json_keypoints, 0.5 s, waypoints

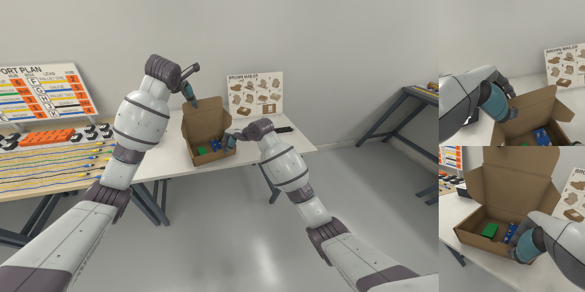R 708 -103 915, -8 36 -93, 97 24 1, 0, tips 20 48 153, 26 64 154, 6 66 153. L 827 35 1137, 17 -36 -92, -96 -26 -8, 25, tips 22 -36 153, 30 -80 154, 5 -81 154. Base. Head -7 45. Camera 174 -10 1483, 70 -9 -71, -12 -99 0
{"right": {"points": [717.4, -146.8, 1026.6, 698.5, -105.5, 915.1, 717.9, -100.7, 915.4], "thumb": [20.4, 48.0, 152.7], "index": [26.1, 64.5, 154.4], "middle": [6.4, 65.6, 153.4]}, "left": {"points": [806.5, 77.4, 1247.1, 805.1, 29.0, 1135.1, 848.1, 40.5, 1138.5], "thumb": [21.7, -35.6, 152.8], "index": [30.0, -80.2, 154.4], "middle": [5.4, -81.1, 154.3]}, "base": [0.0, 0.0, 0.000], "head": [-0.121, 0.786]}

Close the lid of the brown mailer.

{"right": {"points": [717.8, -146.0, 1016.3, 698.1, -105.2, 904.8, 717.5, -100.3, 904.9], "thumb": [25.2, 78.0, 139.9], "index": [29.1, 44.3, 145.0], "middle": [6.7, 57.0, 149.3]}, "left": {"points": [808.3, 77.1, 1245.8, 813.4, 30.5, 1134.3, 843.0, 38.4, 1136.6], "thumb": [21.8, -41.8, 152.9], "index": [30.0, -72.6, 154.4], "middle": [5.5, -71.7, 154.3]}}
